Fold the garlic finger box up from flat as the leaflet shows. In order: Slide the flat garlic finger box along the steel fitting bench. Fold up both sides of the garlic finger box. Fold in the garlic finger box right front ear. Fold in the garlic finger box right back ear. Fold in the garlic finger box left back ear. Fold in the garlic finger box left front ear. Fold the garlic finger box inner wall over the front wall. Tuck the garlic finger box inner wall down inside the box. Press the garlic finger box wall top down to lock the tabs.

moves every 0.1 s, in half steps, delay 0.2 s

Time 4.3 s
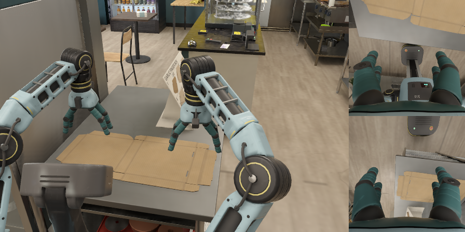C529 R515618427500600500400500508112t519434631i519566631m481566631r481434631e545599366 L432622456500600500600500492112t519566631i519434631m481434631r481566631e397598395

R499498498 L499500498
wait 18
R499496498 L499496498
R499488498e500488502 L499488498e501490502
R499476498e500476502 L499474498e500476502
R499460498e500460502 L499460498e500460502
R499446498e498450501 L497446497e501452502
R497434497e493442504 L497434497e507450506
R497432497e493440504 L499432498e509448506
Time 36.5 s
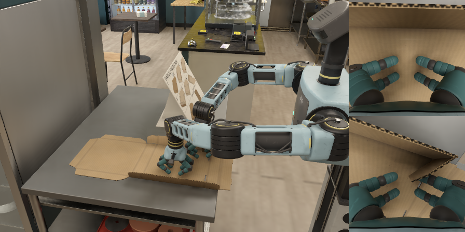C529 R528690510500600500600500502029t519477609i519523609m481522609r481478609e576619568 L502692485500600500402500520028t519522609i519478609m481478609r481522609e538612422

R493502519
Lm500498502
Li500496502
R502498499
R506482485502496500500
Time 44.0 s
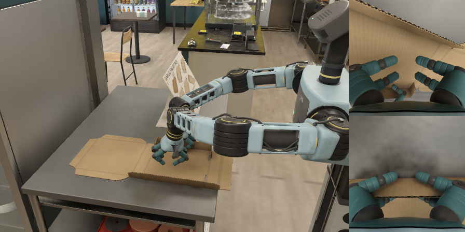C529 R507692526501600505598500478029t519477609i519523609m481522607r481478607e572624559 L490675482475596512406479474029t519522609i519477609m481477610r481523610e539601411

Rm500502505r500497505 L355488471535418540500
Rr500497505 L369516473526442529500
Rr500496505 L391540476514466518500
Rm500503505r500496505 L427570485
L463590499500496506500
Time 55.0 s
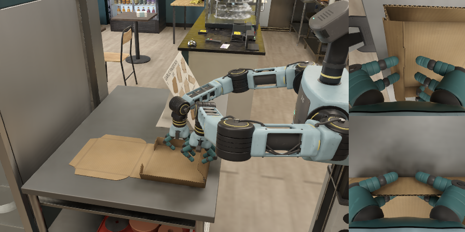C529 R507692525501600504597500478028t519478609i519522609m481523610r481477610e572624559 L523677483496600501403496522027t519522609i519479607m481479607r481523609e538605410

Rt500499501m500509505r500493505 L498524500497500489500i500500503
L502518499i500499503m500499503
Lm500498503
R504510501 L502512499i500497504m500497504
R505474505t500500499r500493504 L502512499500500500500m500496504
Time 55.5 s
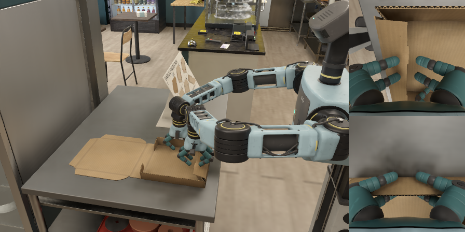C529 R507692525501600504597500478029t519477610i519523609m481523609r481477610e572624559 L522681483505600499403505522026t519522609i519480607m481480607r481523609e538607412

R509432506 Li500496504m500495504
R529408493502500500500m500506503 Li500495504m500495504
R555406471498500500500m500495497r500504498 Li500495504m500495504
R583430451496500501500m500493495r500506496 Lm500495504
R600456439r500506496 Li500495505m500494505
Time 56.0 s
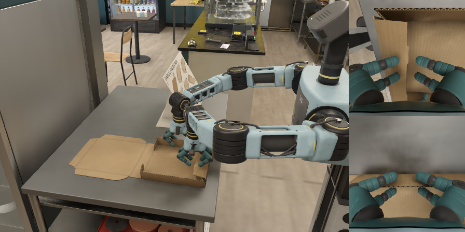C529 R509683525501600506598500478030t519477609i519523609m481530614r481471613e574619564 L522681483506600499403506522027t519522609i519479608m481479608r481523609e538607412

R608480433494500499500m500496497
R610496433494500499500 Li500494505
R600512439492500498500 Lm500494505
R585524450 Li500493505m500493504
R558530465494498499500
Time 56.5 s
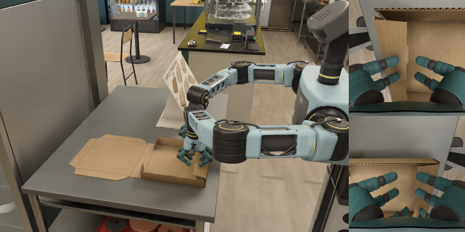C529 R528676513499600502598501478030t519477609i519523609m481523609r481477609e578619571 L522681483506600499403506522027t519522609i519479608m481479609r481523609e538607412

R536528480 Li500493505m500493504
L505506497i500492505
R507510496 L505500495m500494504e500494498
L502486484e502488484
Rt500500501 L498472467e506478469
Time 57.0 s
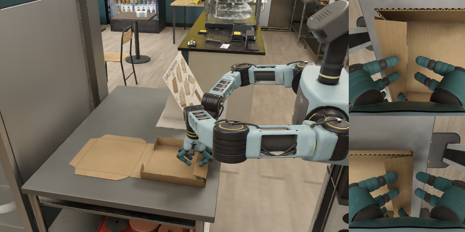C529 R537680507499600500598501479030t519477608i519523609m481523609r481477609e579622572 L522681483506600499403506522028t519522609i519478609m481476610r481523609e538607412

R504506499r500500501e499502498 L490466433i500498501m500501500
Re499502498 L485468405501500504500i500504497m500504497
Rt500500502 L478480383501500504500i500505496m500505497
L478498375500500506500m500504497
Rr500499502 L478518383500500506500i500503498
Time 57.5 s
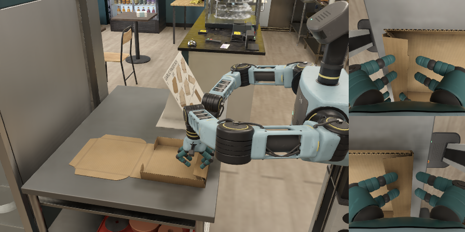C529 R537680507499600500598501479029t519478608i519523609m481523609r481478608e579622572 L520676473504600500402504522033t519522609i519474612m481474611r481523609e541602399

L482536400
Rt500499502 L490556435499500504500
L495566470
Rt500499502 L503554503
L509534523
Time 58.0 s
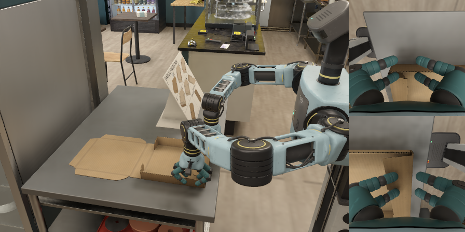C529 R537680507499600500598501479029t519478609i519523609m481523609r481478609e579621572 L516681453501600501402500522029t519522609i519477609m481477609r481523609e546605386

L510516527
Rt500498502 L507506522
L505502514
hold
Rr500499501
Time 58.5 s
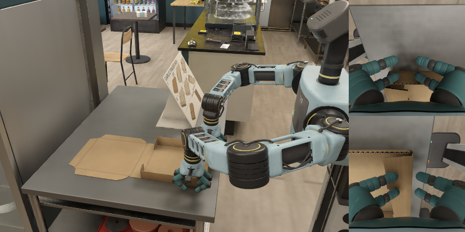C529 R537681507499600500598500479029t519478609i519523609m481523609r481478609e579622572 L517687456500600500402500522029t519522609i519477609m481478609r481523609e544607389

R502506500
R502514500
R500524500
R500522500
hold
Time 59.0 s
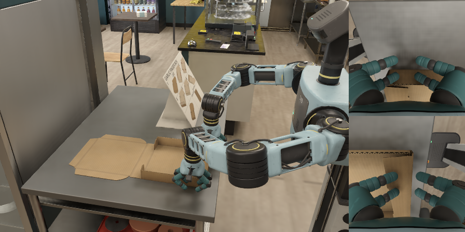C529 R537682507500600500598500479029t519477610i519523609m481523609r481477610e579622571 L517687457500600500402500522029t519522609i519477609m481478609r481523609e544607389

R502508500
Rr500499500 Lm500500501
hold
hold
hold
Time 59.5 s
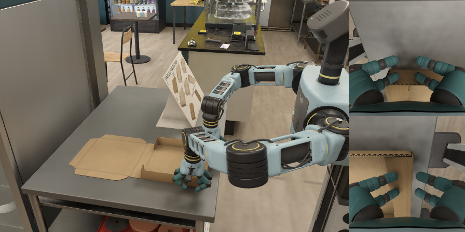C529 R537683507500600500598500479029t519477609i519523609m481523609r481477609e579623571 L517687457500600500402500522029t519522609i519477609m481478609r481523609e544607389

hold
L505498503
Rt500498501r500501500
hold
Lm500499500r500499500
Lm500499499
Rr500501500
hold
Rt500499500 L502494500
